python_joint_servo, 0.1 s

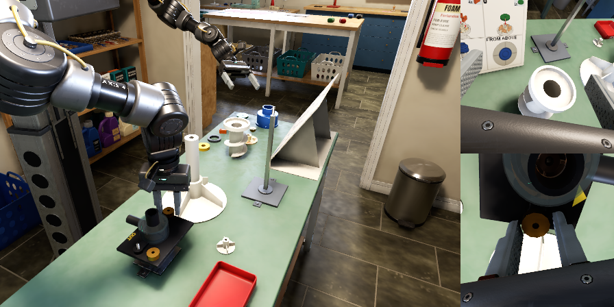R joints 48 43 -83 88 -64 -28 30, 427 -324 846, 0 0 -100, -99 -11 0, 33. L joints 23 50 -48 90 -23 11 -128, 549 246 985, 53 -74 -41, -76 -63 17, 110. Torso joints 939. Base. Camera 649 -891 1356, -11 86 -51, 99 14 2
right.servo_j([0.831, 0.747, -1.446, 1.529, -1.121, -0.496, 0.516])
right.gripper.move(0.033)
left.servo_j([0.404, 0.870, -0.837, 1.567, -0.400, 0.194, -2.236])
left.gripper.move(0.110)
torso.move(0.939)
base.move(0.000, 0.000, 0.000)

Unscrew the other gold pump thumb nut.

right.servo_j([0.773, 0.741, -1.336, 1.512, -1.167, -0.530, 0.987])
